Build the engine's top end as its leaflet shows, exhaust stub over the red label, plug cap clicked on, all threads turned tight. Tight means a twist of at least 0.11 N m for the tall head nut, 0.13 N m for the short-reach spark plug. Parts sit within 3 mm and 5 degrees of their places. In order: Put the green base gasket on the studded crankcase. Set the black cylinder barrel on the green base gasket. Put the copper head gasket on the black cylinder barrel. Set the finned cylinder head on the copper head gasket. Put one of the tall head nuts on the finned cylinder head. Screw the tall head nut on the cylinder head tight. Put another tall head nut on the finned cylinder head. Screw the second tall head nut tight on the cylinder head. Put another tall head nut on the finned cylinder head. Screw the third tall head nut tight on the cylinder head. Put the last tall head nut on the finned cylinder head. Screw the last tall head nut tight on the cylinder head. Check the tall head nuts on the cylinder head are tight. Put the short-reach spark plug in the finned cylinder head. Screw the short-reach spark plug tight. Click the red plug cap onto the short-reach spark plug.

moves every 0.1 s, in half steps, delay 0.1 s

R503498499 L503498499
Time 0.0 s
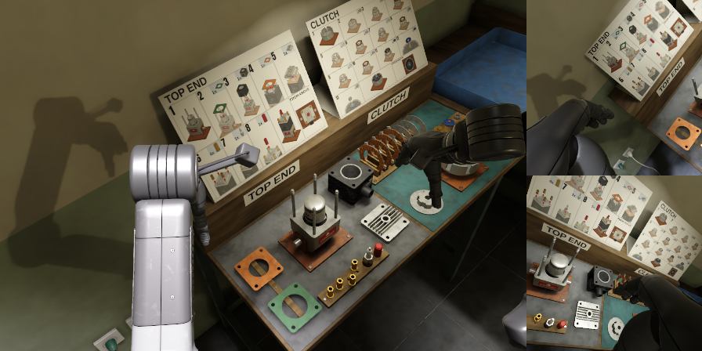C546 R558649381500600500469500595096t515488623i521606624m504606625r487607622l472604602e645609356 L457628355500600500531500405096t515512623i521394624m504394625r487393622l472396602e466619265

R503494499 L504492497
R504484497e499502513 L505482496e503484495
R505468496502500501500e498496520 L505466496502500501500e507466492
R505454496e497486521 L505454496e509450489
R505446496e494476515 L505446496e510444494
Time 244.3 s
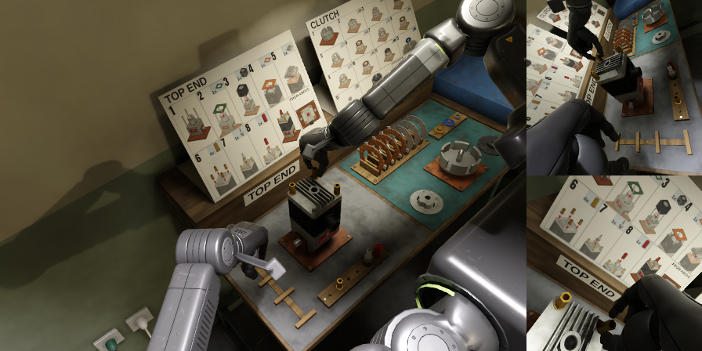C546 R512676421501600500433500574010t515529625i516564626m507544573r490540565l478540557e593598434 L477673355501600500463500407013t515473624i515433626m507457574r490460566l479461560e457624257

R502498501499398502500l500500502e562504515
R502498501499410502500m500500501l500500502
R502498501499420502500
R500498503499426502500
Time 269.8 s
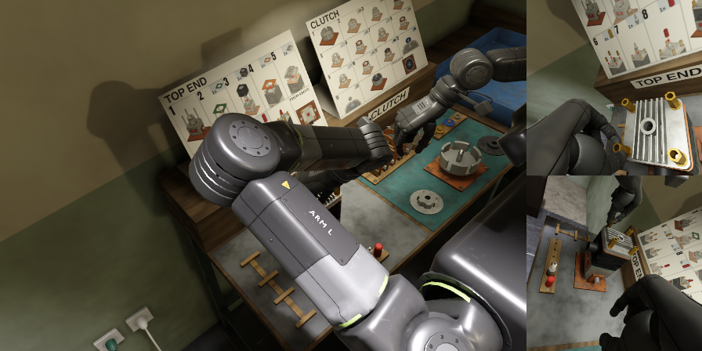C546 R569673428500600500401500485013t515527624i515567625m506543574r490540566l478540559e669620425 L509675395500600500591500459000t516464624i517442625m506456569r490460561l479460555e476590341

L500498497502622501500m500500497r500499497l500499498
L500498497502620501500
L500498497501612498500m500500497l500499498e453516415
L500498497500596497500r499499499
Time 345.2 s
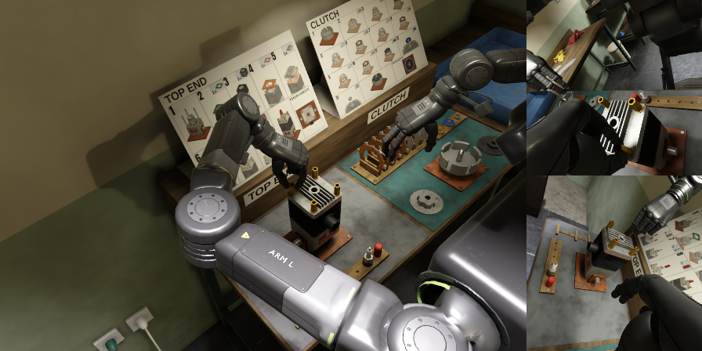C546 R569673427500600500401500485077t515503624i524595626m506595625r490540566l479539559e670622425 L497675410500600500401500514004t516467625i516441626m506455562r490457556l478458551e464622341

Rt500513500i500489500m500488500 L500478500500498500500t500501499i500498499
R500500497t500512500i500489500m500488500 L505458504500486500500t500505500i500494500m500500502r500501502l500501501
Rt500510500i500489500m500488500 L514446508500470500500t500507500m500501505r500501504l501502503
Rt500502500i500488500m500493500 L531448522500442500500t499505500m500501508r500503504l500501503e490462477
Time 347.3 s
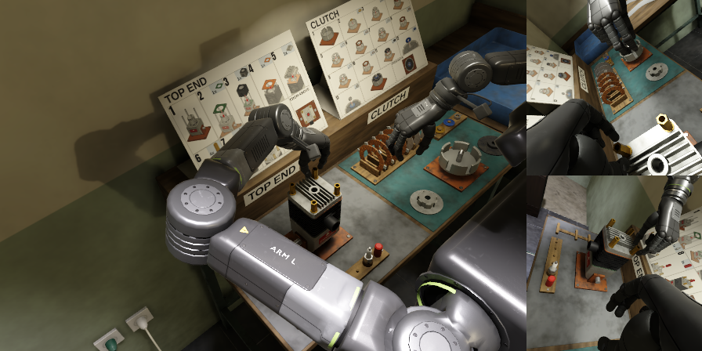C546 R569674428500600500401500485034t515522625i524571626m506571625r490540566l478539560e670622425 L511676421500600500423500437013t515473624i516434626m507457574r490460566l478461559e463612337

hold
Lt500497500i500503500
Lt500495500i500506500
Lt500495500
Lt499496500i500506500
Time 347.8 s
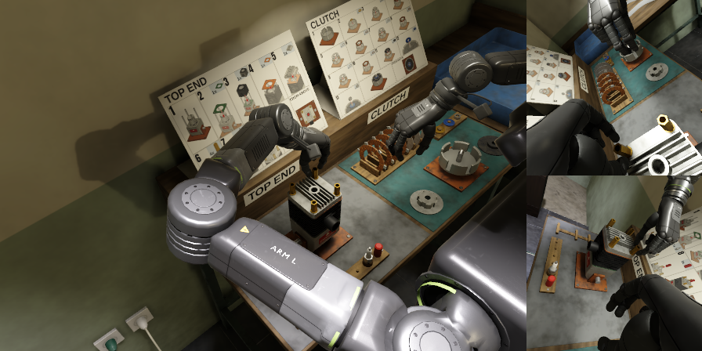C546 R569674428500600500401500485034t515522625i524571626m506571625r490540566l478539560e670622425 L511676421500600500423500437010t515471624i516436626m507457574r490460566l478461559e463612337

Lt500496500i501506500
Lt500496500i501506500
Lt500495500i500501499
Lt501487496i502515494m500500499r500500499l501500499
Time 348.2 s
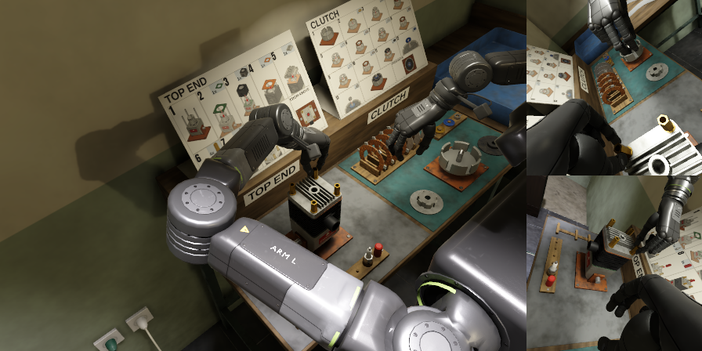C546 R569674428500600500401500485034t515522625i524571626m506571625r490540566l478539560e670622425 L512676421500600500423500437003t515467625i516441626m507457574r490460566l478461559e463612337

Lt503474489i505528487m500500497r500500497l501500497
Lt505465481i508537479
L500496497500502500500m500500497r500500497
L501496496500508500500t505465482i508537479m500500497r500500497l500500498
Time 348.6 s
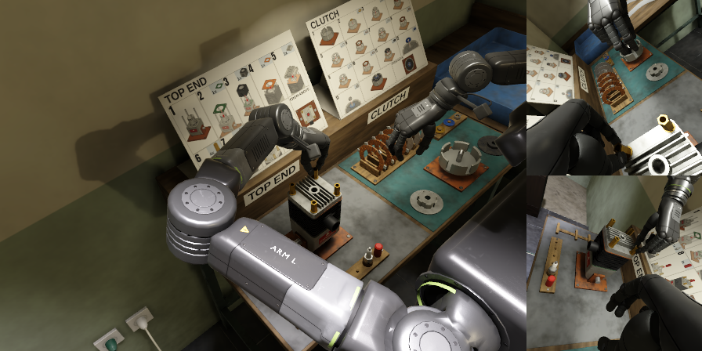C546 R569674428500600500401500485034t515522625i524571626m506571625r490540566l478539560e670622425 L511676421500600500423500437000t515464624i516443626m507456572r490460564l479461557e463612337

L501496496500518500500m500500497l501500498
L502496494500528500500t504465482m500500497r500500497l501499498e506516512
L502496494500534500500m500500497r500499497l500499498
L503496492500536500500
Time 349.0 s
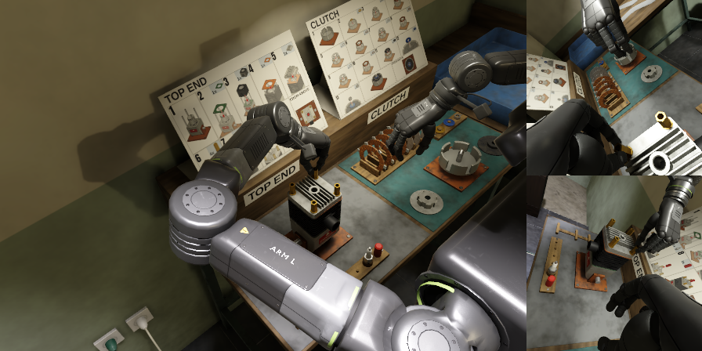C546 R569674428500600500401500485034t515522625i524571626m506571625r490540566l478539560e670622425 L511676421500600500417500444000t516464624i516443626m507456568r490460561l479460555e464615338

L502496491500536500500m500500497r500499497l500500498
L503498490500536500500
L503498490500534500500i508537478m500500497r500499498l500499498
L503496490498528499500e515504520
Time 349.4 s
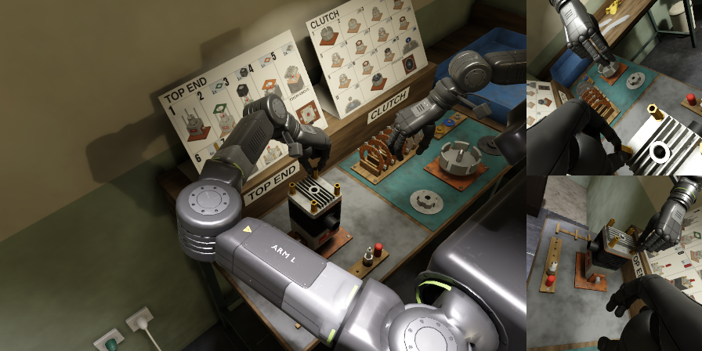C546 R569674428500600500401500485034t515522625i524571626m506571625r490540566l478539560e670622425 L512676421500600501406500465000t517464624i516443626m507456565r490459557l479460552e465619342

L501496488498522499500e514500518
L501496488499514502500m500499499r499498499e508500509
Le505502507
hold
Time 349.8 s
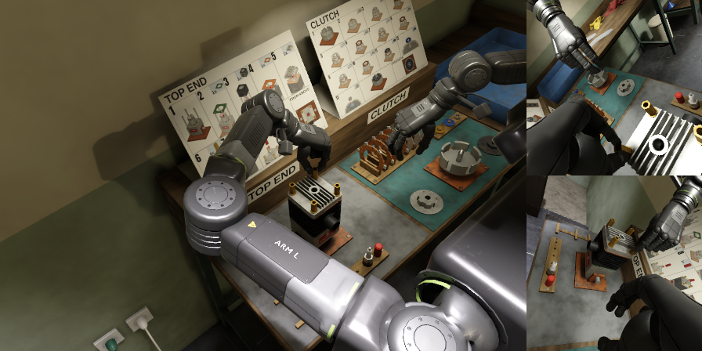C546 R569674428500600500401500485034t515522625i524571626m506571625r490540566l478539560e670622425 L512676421501600501402501478000t517464624i516443626m507456563r490458556l478459551e467620344

hold
hold
L501498488498504499500t501466482
L503498487498508499500
L503498487497510500500
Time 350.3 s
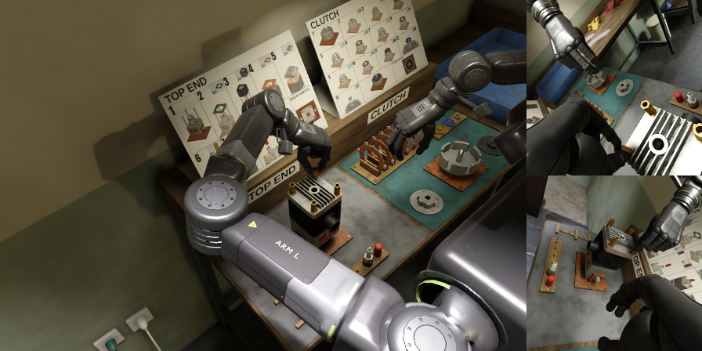C546 R569674428500600500401500485034t515522625i524571626m506571625r490540566l478539560e670622425 L512676421500600501402500479000t517464624i516443626m507455563r490457556l478458551e467620344

L503498487499510502500
L503498487499508502500
L503498487499506502500
L503498487497504500500
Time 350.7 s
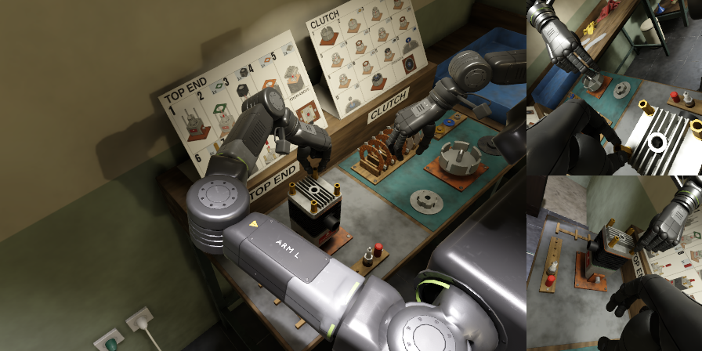C546 R569674428500600500401500485034t515522625i524571626m506571625r490540566l478539560e670622425 L512676421500600501401500484000t517464624i516443626m507455563r490457556l478458551e468620345

hold
hold
L501496493t500473488i506530485
L501496498t500490497i502511496
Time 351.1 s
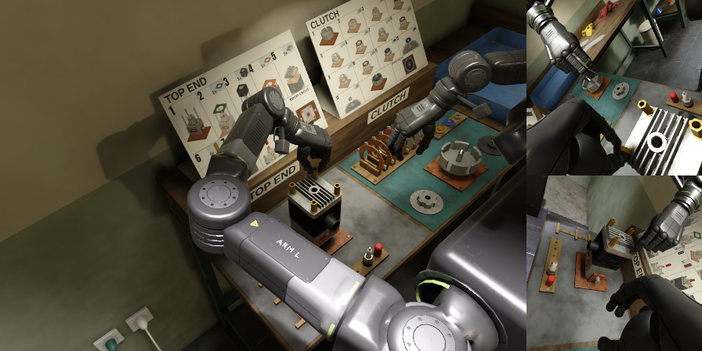C546 R569674428500600500401500485034t515522625i524571626m506571625r490540566l478539560e670622425 L512676421500600501401500486001t516464624i516443626m507455563r490457556l478458551e468621346

L500496500t500501500i500499500
L500494497t500501500
L500486497t500501500i500498500
L501474496500502500500t500501499i500498499
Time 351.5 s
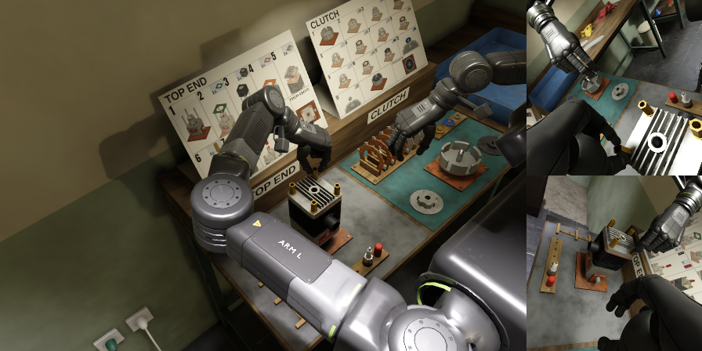C546 R569674427500600500401500485034t515522625i524571626m506571625r490540566l478539560e670622425 L512675421500600500401500486004t517467624i516440626m507455563r490457556l478458551e469621347

L510454485500508500500t499505499i499495499m500500502r500501501l500501501
L523442467500518500500t499507500i499493500r500501502l500501504e499466492
L544450438502530501500t499505501m500501507r500502506l500501503e493466487
L559476419500538500500i500498500m499501504r500501504l501501505e490482484
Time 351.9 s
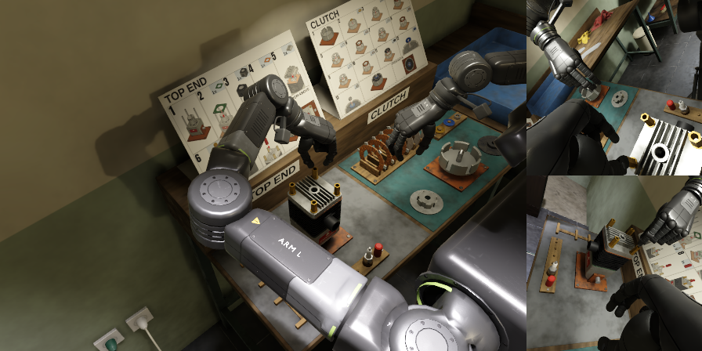C546 R569674428500600500401500485034t515522625i524571626m506571625r490540566l478539560e670622425 L515667418500600500400500494012t516472624i515435626m507455565r490458557l478460553e469617346

L551520428500532500500t499500500m499501507r500501507l501501504e489508489
R500498497 L531554453498522499500m499500505r500501505l501501504e494526498
L512560481m500500505
L502544494500504500500
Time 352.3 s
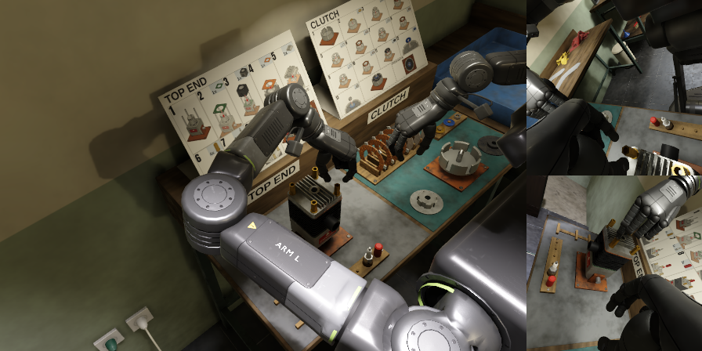C546 R569674427500600500401500485034t515522625i524571626m506571625r490540566l478539560e670622425 L523671406500600500401500512013t515473624i515433626m506457572r490460565l479461558e467617344

L501520498r500500501l500500501
hold
L501498496
hold
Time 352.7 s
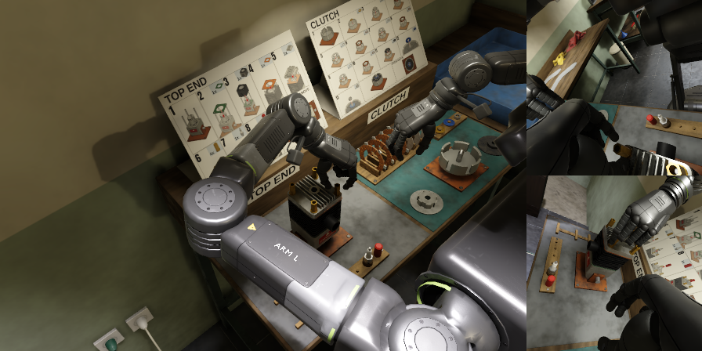C546 R569674428500600500401500485034t515522625i524571626m506571625r490540566l478539560e670622425 L523676406500600500401500513013t515473624i515434626m506457574r490460566l478461560e467620344

hold
Lt500496500i500505500
hold
Lt500496500i500506500
Lt500496500i501506500
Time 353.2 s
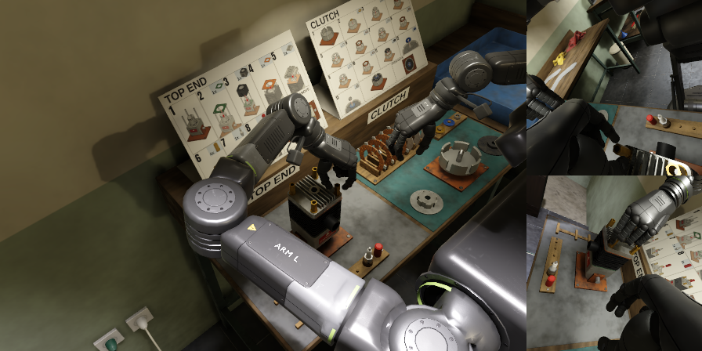C546 R569674428500600500401500485034t515522625i524571626m506571625r490540566l478539560e670622425 L523676406500600500401500513009t515470624i515437626m506457574r490460566l478461560e467620344

Li501506500
Lt500496500i501506500
Lt500498500i500501499
Lt501487496i502515494m500500499r500500499l501500499
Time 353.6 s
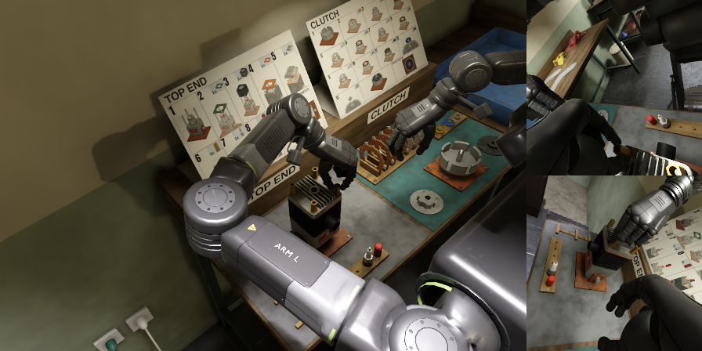C546 R569674428500600500401500485034t515522625i524571626m506571625r490540566l478539560e670622425 L523676406500600500401500513003t515467624i516442626m506457574r490460566l478461560e467620344

Lt503474489i505527486m500500497r500500497l501500497
Lt505465482i508536479
L498498496500506500500m500500497r500500497l501500497
L498498496500514500500m500500497r500500497l501499497
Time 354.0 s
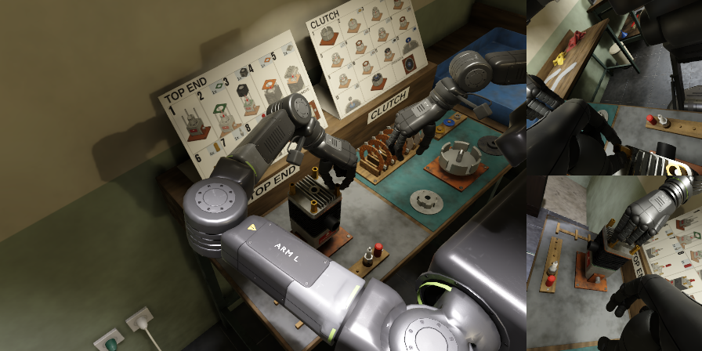C546 R569674428500600500401500485034t515522625i524571626m506571625r490540566l478539560e670622425 L523676406500600500401500513000t515464624i516443625m506456571r490460563l479461557e467620344

L499498494500524500500t504467483m500500497
L498498493500534500500m500500497r500500497l500500498
L496498492500542500500m500500497r500499497l500500498
L496498489500544500500e526498528
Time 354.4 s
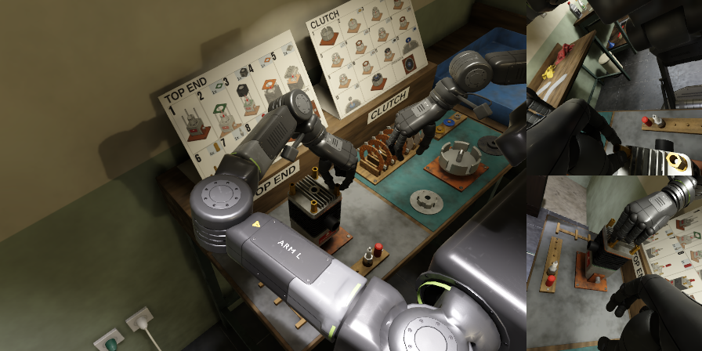C546 R569674428500600500401500485034t515522625i524571626m506571625r490540566l478539560e670622425 L523676406500600500405500530000t516464624i516443625m506456568r490460560l479460554e469621347

L496498489500542500500m500500497r500499498l500499498e524500524
L493498489499538502500e526496525
L493498489499532502500i508536479m500500497r500499498
L493498489499526502500
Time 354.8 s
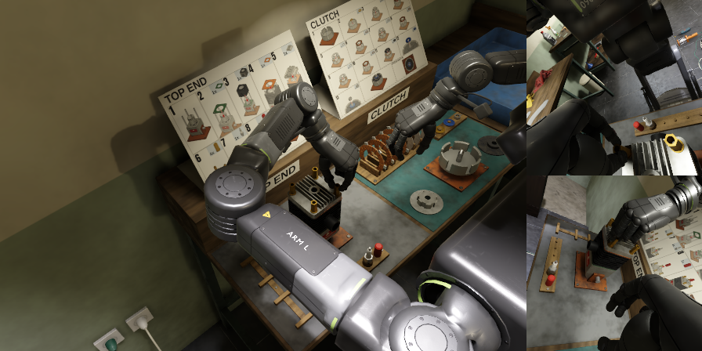C546 R570674428500600500401500485034t515522625i524571626m506571625r490540566l478539560e670622425 L523676406501600500415500553000t517464624i516443625m507456565r490459558l479459552e474622351

L493498489500518500500t502467483m500499498l500499499
L493498489r499499499
hold
Lt503471485i506528483
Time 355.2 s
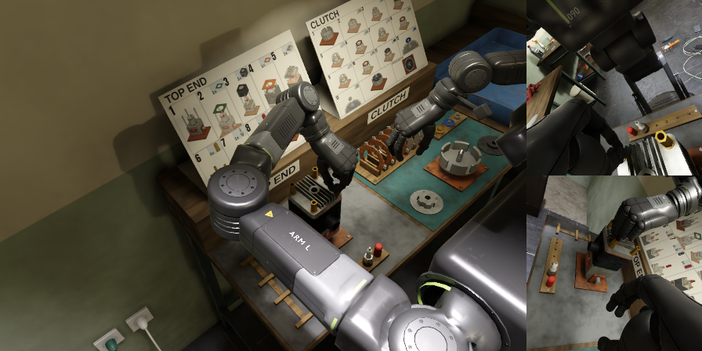C546 R569674427500600501401500485034t515522625i524571626m506571625r490540566l478539560e669622425 L521676404501600500421501562000t516459622i517451623m507455562r490458556l478458551e475622353

Lt503474487i505526485
R503500500 Lt499507502i498489502m500501508r500502507l501502506
R494504488500502500500 Lt498513502i497483502
R484514475498506499500
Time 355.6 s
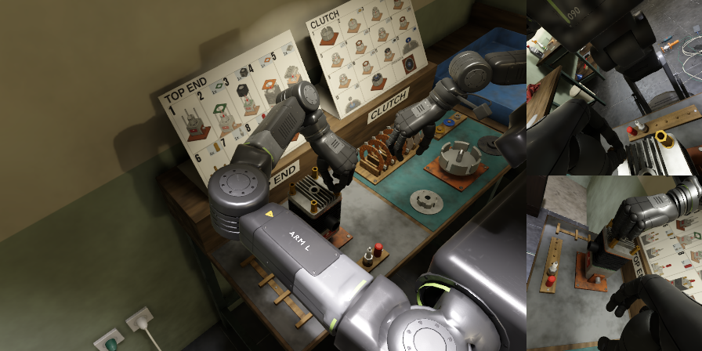C546 R569674427500600500401500485034t515522625i524571626m506571625r490540566l478539560e670622425 L521676404500600500421500562000t516462623i517450623m507456567r490459560l479460554e475622353

R467528454498512499500e470488522 Li498486502
R454542436498518499500e453482534 L500494497i500496500m500500502r500500502l500500502
R442550422498526496500 L497486495i500499500
R435554414497530495500 L495476493500498500500m500500502r500500502l500500502
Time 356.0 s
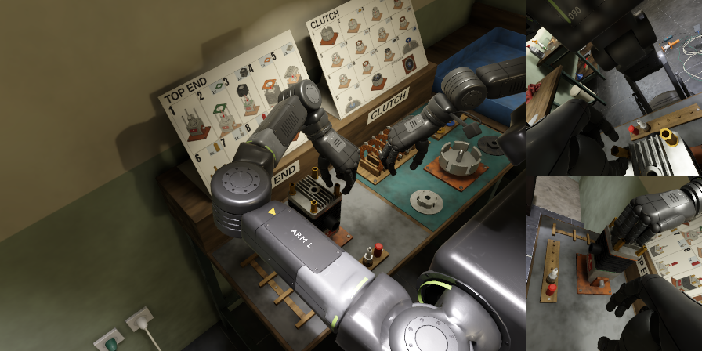C546 R563681419501600499400501494034t515522625i524571626m506571625r490540566l478539560e664620429 L523675405500600500421500562013t515472624i515433625m507456571r490460564l478461558e476622353

R432558411497534495500 L491460488500490500500m500500502r500500502
R433558414498538496500 L482446478500478500500
R434556413501538496500 L460452454500458500500e437468425
R437554412504536498500 L440472428500438500500m499500501
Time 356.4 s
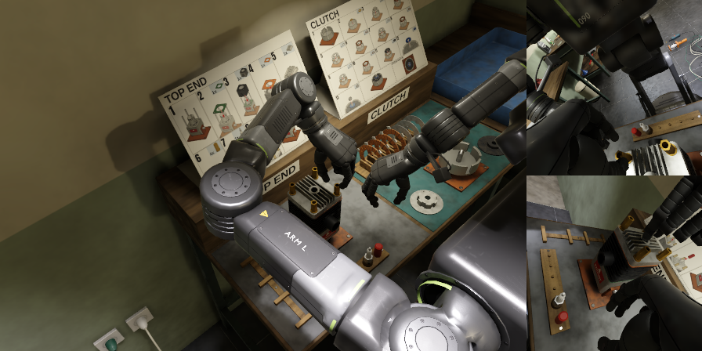C546 R551692403505600497401506516034t515522625i524571626m506571625r490540566l478539560e641621440 L520668403500600500416500554013t515473624i515433625m507456573r490460566l478461559e473618351

R444554413504530501500e339564511 L422490411500420500500
R454554423505524504500 L420498407500410500500m500500501
R478550447505518507500 L422504408500404500500e429494318
R501540473505510509500 L425502411500400500500e452494315
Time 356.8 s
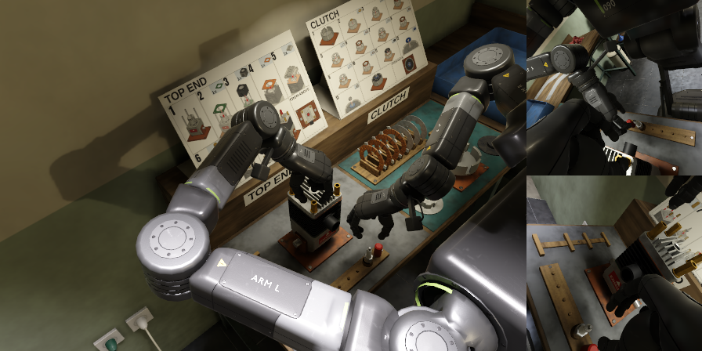C546 R540703388504600498406505534034t515522625i524571626m506571625r490540566l478539560e611633443 L506666387500600500400500505013t515473624i515433625m506456574r490460566l478461559e456615325

R512522491 L427502412500396500500e472494308
R510508497501502506500 L427502412498396499500e492502309
L425502411500402500500
L422504411500408500500
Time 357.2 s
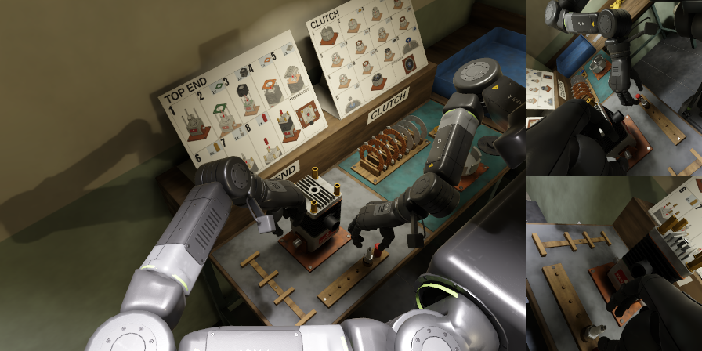C546 R541707386500600500407500537034t515522625i524571626m506571625r490540566l478539560e607640441 L491667371500600500419500442013t515473624i515433625m507456574r490460566l478461559e450614289

L429510419500422500500
R502498501 L440516430498436499500
L462524455498456499500
L483526479499474502500
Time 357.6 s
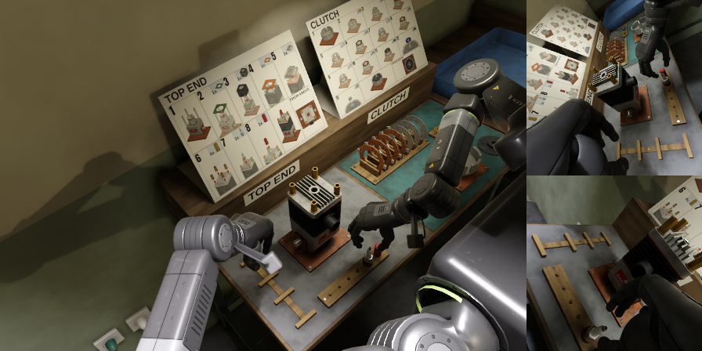C546 R541707386500600500407500537034t515522625i524571626m506571625r490540566l478539560e607641442 L478670356501600501456501410013t515473624i515433625m507456574r490460566l478461559e455621260

L497520498499490502500
hold
hold
hold
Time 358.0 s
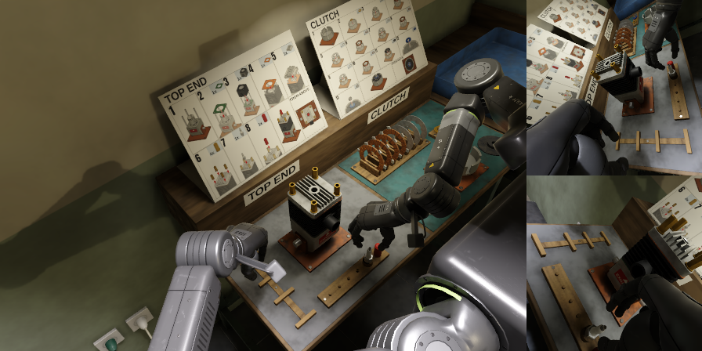C546 R541707386500600500407500537034t515522625i524571626m506571625r490540566l478539560e608641442 L477673354500600500463500407013t515473624i515433625m507456574r490460566l478461559e457623256

hold
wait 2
R503500505 L505498504
R505502507
L505498504
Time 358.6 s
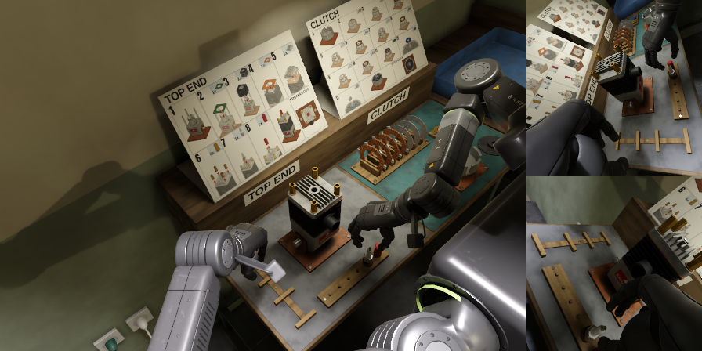C546 R541707386500600500407500537034t515522625i524571626m506571625r490540566l478539560e607641442 L477673354500600500463500407013t515473624i515433625m507456574r490460566l478461559e457623256

hold
hold
hold
R501510498
R501522498
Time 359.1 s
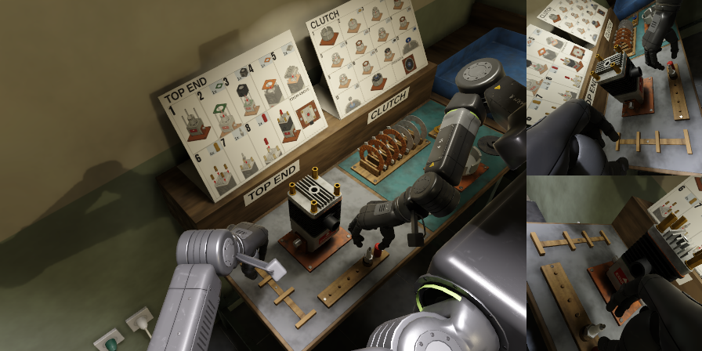C546 R542707387500600500407500537034t515522625i524571626m506571625r490540566l478539560e608641442 L477673355500600500463500407013t515473624i515433625m507456574r490460566l478461559e457623257

R501538498
R502546501
R502550501e499530492
R502548501e499528492
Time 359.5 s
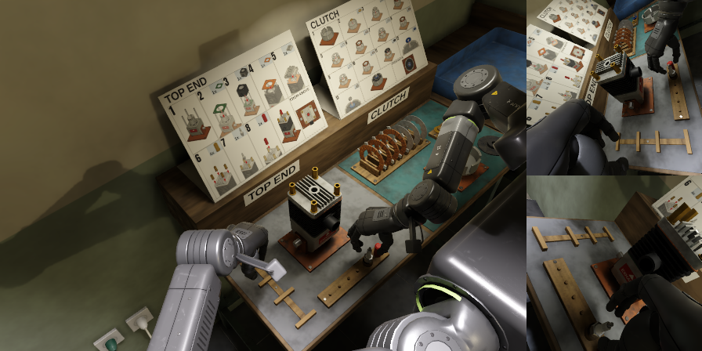C546 R541714386500600500407500537034t515522625i524571626m506571625r490540566l478539560e608645441 L477673355500600500463500407013t515473624i515433625m507456574r490460566l478461559e457623257

R502536501e497516495
R504524501e501514496
R503508500e500506497
Re501504498
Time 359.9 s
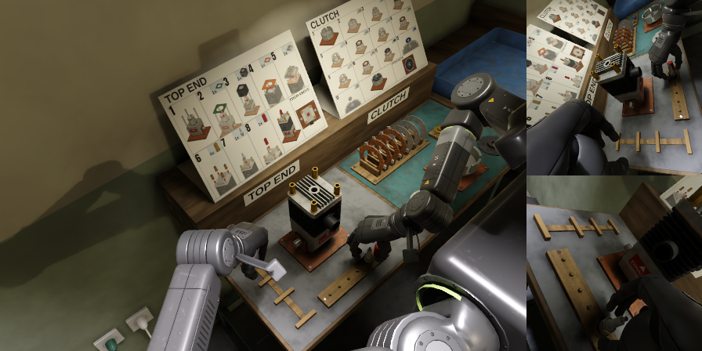C546 R541721386500600500407500537034t515522625i524571626m506571625r490540566l478539560e608649440 L477673355500600500463500407013t515473624i515433625m507456574r490460566l478461559e457623257

hold
hold
Rt500506500i500493500m500495500
hold
Rt500506500i500493500m500495500
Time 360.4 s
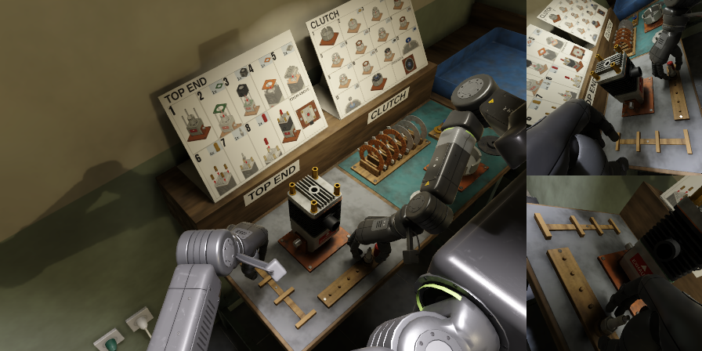C546 R541722386500600500407500537028t515525625i524568626m506569625r490540566l478539560e608650440 L477673355500600500463500407013t515473624i515433625m507456574r490460566l478461559e457623257

Rt500505500i500493500m500495500
Rt500505500i500493500m500495500
Rt500505500i500493500m500495500
Rt500500499i499499499m500495500
